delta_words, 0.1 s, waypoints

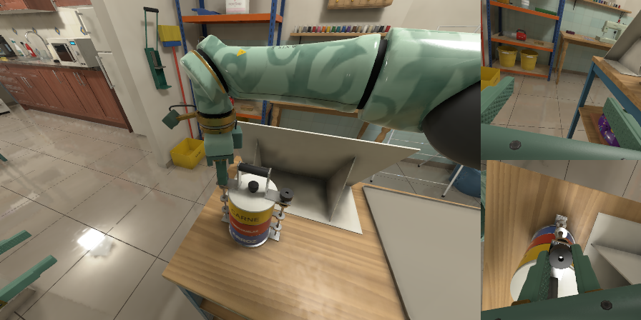R -42 256 271, 0 100 0, -14 0 99, 27. L -451 369 153, 44 7 90, 90 2 -44, 110. Base. Head 18 38. Camera 445, 0 62 78, 100 0 0

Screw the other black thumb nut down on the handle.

R near 1 cw 39 close 27 L right 1 down 1 tipaway 0 B500500500 E498500
